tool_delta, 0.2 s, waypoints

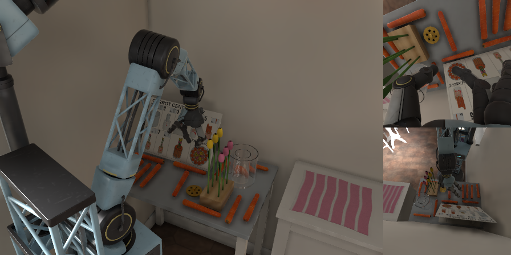R 17 840 1288, 3 100 4, -69 -1 72, 31, tips 0 -33 175, 30 123 158, 0 21 177, -30 123 158. Base. Camera 1806, 1 51 86, 100 -2 0

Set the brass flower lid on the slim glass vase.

R540463578503500536497t500505501i500501499m500500500r500501499 B500500500
